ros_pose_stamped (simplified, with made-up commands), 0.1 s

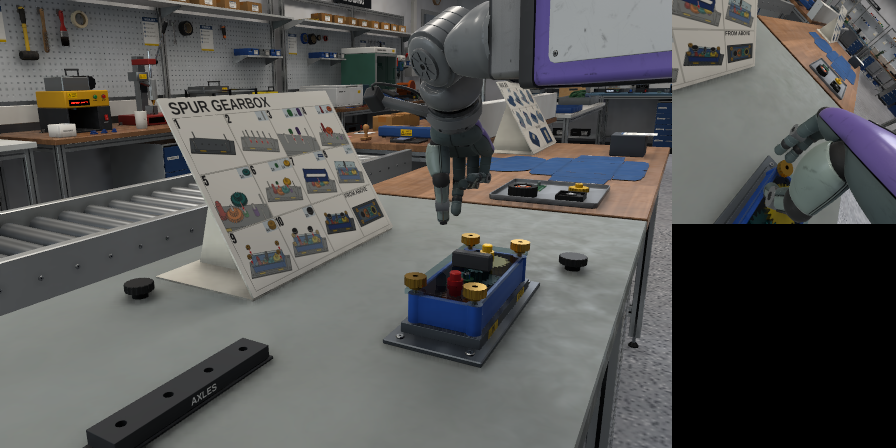R 617 -169 965, -1 0 -100, 52 -85 -1, 34, tips 15 23 122, 23 72 123, 6 72 123, -9 31 78, -18 32 70. Base. Camera 133 392 1137, 77 -59 -25, -62 -79 -2
pose: {position: {x: 0.6172, y: -0.1690, z: 0.9651}, orientation: {x: -0.963, y: -0.271, z: 0.003, w: 0.003}}
gripper: {position: 0.0338}
thumb: {thumb_x: 0.0147, thumb_y: 0.0233, thumb_z: 0.1218}
index: {index_x: 0.0234, index_y: 0.0723, index_z: 0.1233}
middle: {middle_x: 0.0058, middle_y: 0.0719, middle_z: 0.1226}
ring: {ring_x: -0.0086, ring_y: 0.0312, ring_z: 0.0784}
little: {little_x: -0.0183, little_y: 0.0323, little_z: 0.0704}
base: {forward: 0.0000, left: 0.0000, turn_left: 0.000}

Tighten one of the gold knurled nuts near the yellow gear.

pose: {position: {x: 0.6116, y: -0.2049, z: 0.9475}, orientation: {x: -0.951, y: -0.309, z: 0.000, w: -0.002}}
gripper: {position: 0.0341}
thumb: {thumb_x: 0.0145, thumb_y: 0.0234, thumb_z: 0.1218}
ring: {ring_x: -0.0086, ring_y: 0.0311, ring_z: 0.0780}
little: {little_x: -0.0178, little_y: 0.0322, little_z: 0.0701}
base: {forward: 0.0003, left: 0.0001, turn_left: 0.000}
